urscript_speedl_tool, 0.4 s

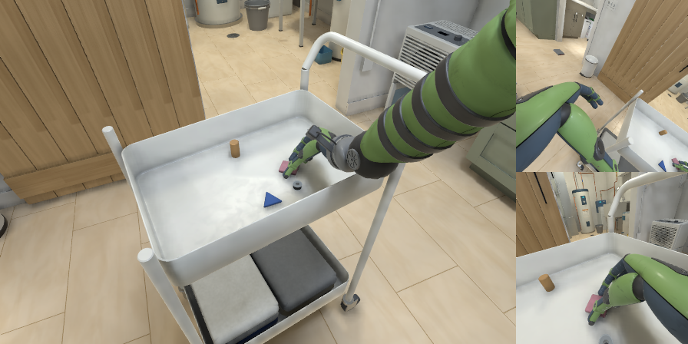R 56 472 514, -57 79 23, 28 -8 96, 21, tips 17 13 147, 15 64 145, 7 35 81. L -224 250 79, 36 61 71, 93 -18 -32, 118, tips 15 27 141, 23 -110 144, 6 -110 144. Camera 1171, -3 69 72, 100 5 0

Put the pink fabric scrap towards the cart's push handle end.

speedl(in_tool([0.000, 0.000, 0.000, 0.00, 0.00, 0.00]), a=5) # right
rq_move(246) # right
set_thumb([-0.001, -0.003, -0.001]) # right
set_index([0.000, -0.002, -0.006]) # right
set_middle([0.001, 0.002, -0.011]) # right
speedl(in_tool([0.000, 0.000, 0.000, 0.00, 0.00, 0.00]), a=5) # left
rq_move(0) # left
set_thumb([0.000, 0.000, 0.000]) # left
set_index([0.000, 0.000, 0.000]) # left
set_middle([0.000, 0.000, 0.000]) # left
